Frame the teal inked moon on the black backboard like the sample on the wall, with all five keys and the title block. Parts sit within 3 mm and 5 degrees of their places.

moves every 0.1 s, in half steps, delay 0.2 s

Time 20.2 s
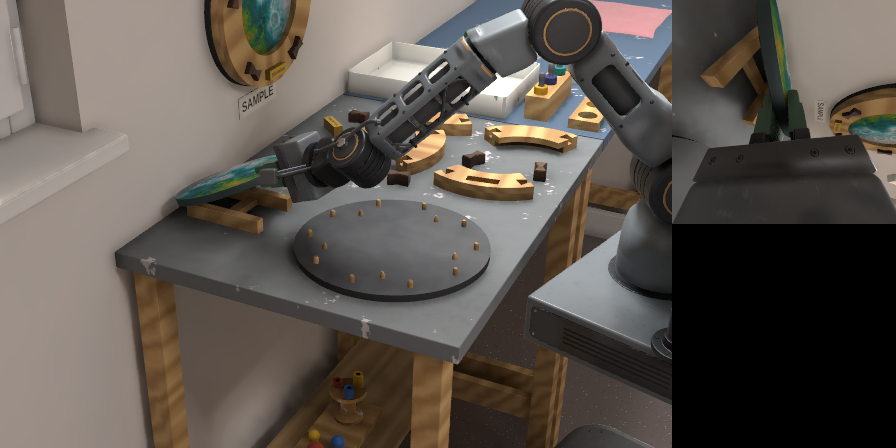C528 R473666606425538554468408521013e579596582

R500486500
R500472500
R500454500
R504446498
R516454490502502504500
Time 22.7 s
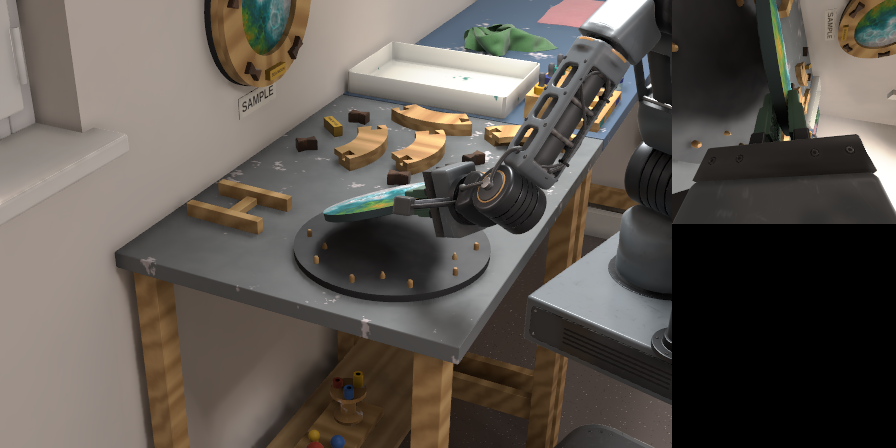C528 R531659570446538576477407530013e608583569

R501508498
R502518497
R502522497
R501520498
R500516500
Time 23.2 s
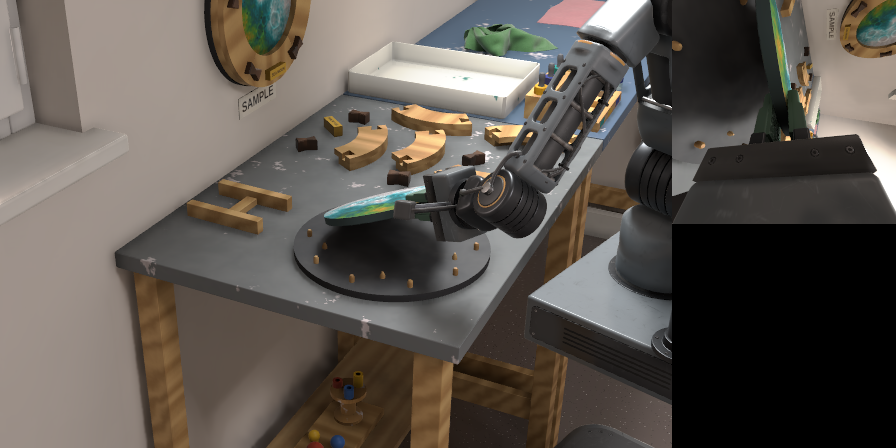C528 R531662570446537576477407530013e606583568

R500512500500500500540
R502506501500500500540
R502500501500500500540
R500500500500500500540
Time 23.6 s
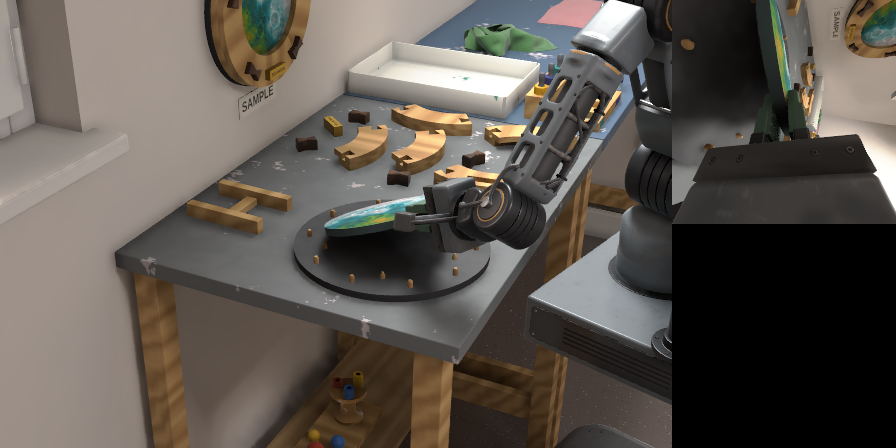C528 R531665570446538575477407530013e605584566

R500500500500502500540
R500500500500502500540
R500500500500500500540
hold
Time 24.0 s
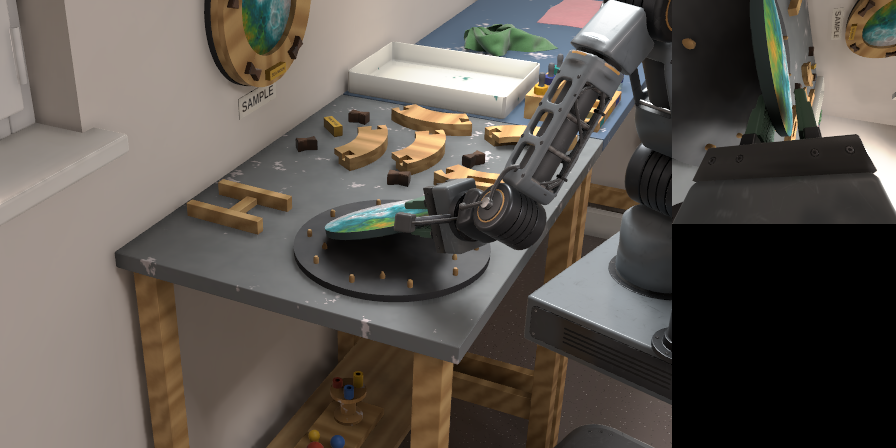C528 R531665570447538576478407530041e605584566

hold
hold
hold
hold
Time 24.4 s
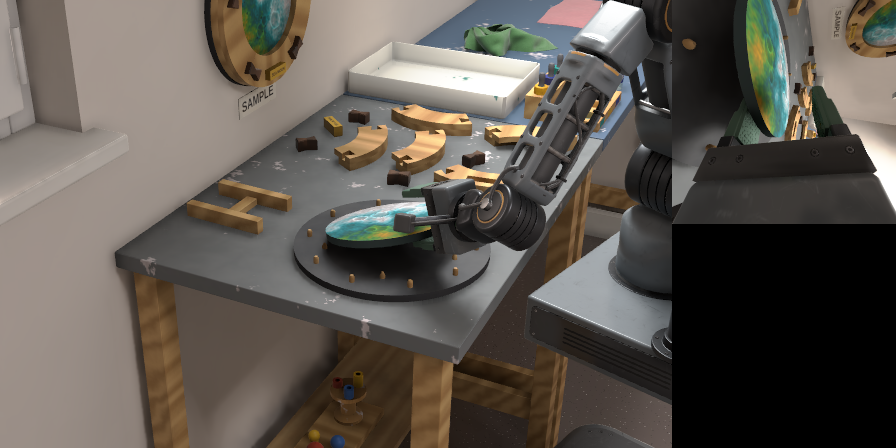C528 R531666570446538576478407530072e605584566

hold
R500504500495500496500
R499512502487500490500
R500520503480500484500
R500526503473500479500
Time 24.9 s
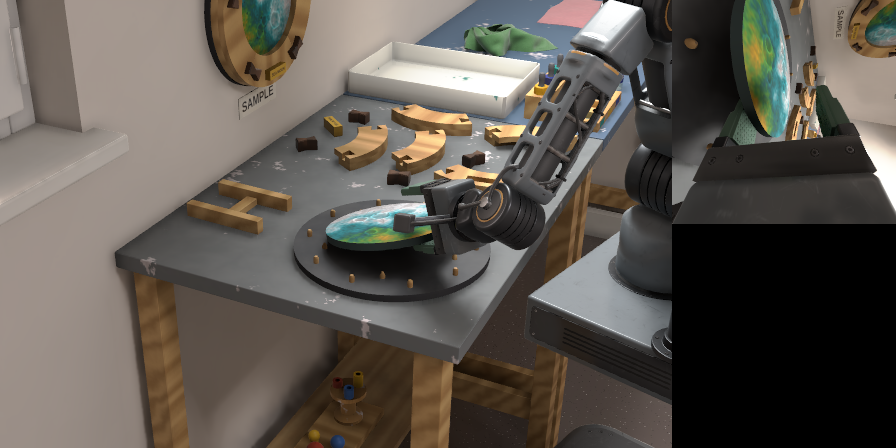C528 R531667570448544573473410536072e605584567

R499528502471500479500
R500528500469500478500
R501524498469500478500
R504520495469500478500
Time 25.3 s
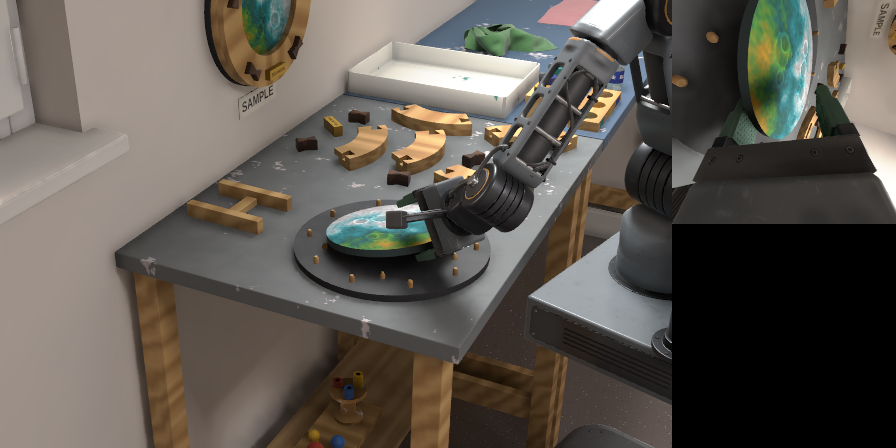C528 R532673570457566562461425553072e607583571

R505518494471500479500
R505516494471500479500
R505514494472500480500
R504510495474500482500
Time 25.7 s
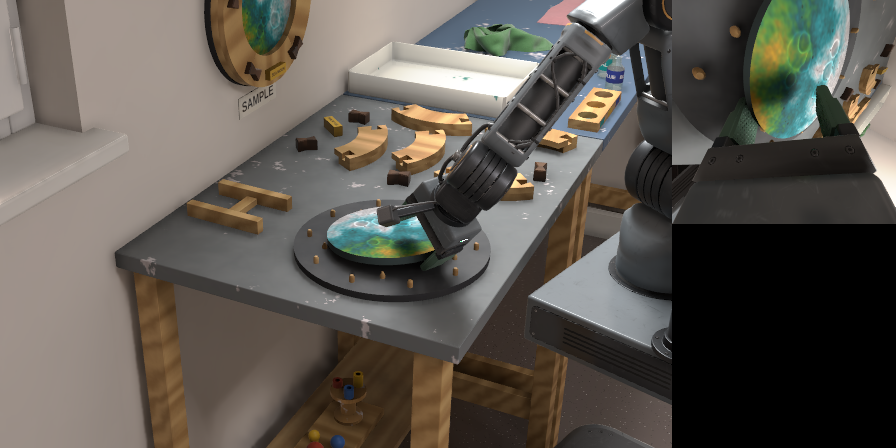C528 R532677569469583546451445567072e608582574

R502510497477500484500
R501508496481500488500
R504506495489500491500
R505504494494500495500
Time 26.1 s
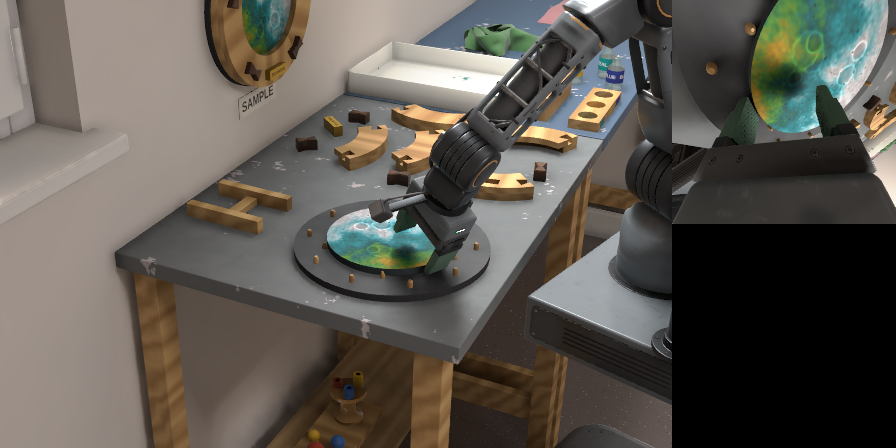C528 R533679568477591533447459574072e607582576

hold
hold
hold
R502484501
R502470504
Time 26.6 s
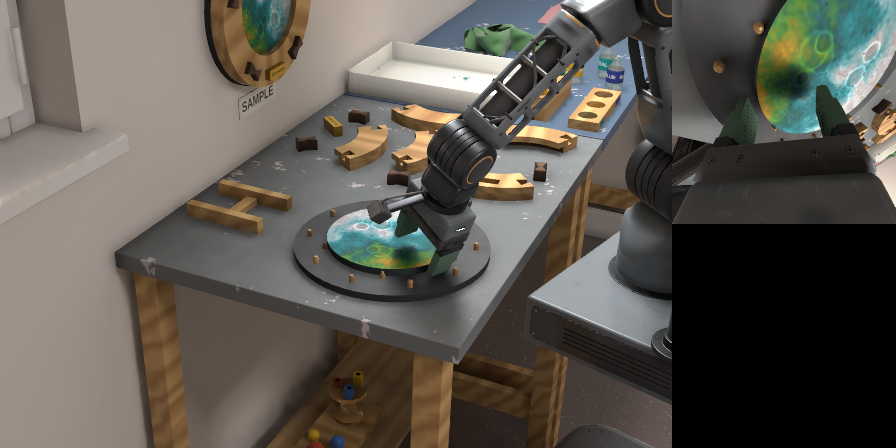C528 R533679567479593531446463575072e607582576

R502466520499504502500
R502472542498508503500
R503478577495516506500
R508480603493522509500
